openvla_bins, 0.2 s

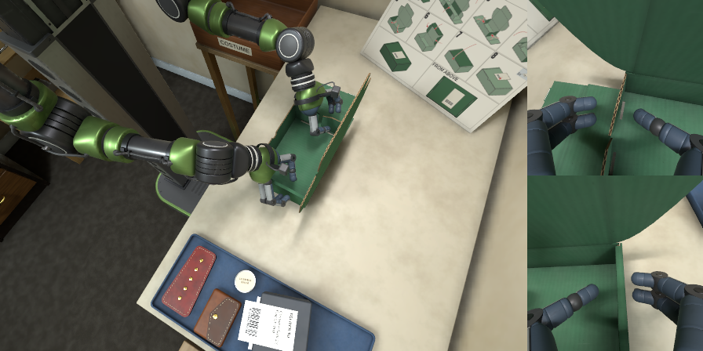R 69 37 679, 60 55 58, -47 83 -29, 40, tips 0 -29 129, 12 28 131, -12 28 131. L 196 -154 747, 66 40 63, -37 91 -19, 44, tips 0 31 129, 12 -31 131, -12 -30 131. Base. Camera 706, -9 -37 -93

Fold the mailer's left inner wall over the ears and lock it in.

126 122 113 128 128 128 81 128 128 128 128 128 128 128 128 128 127 122 113 128 128 128 90 128 128 128 128 128 128 128 128 128 128 128 128
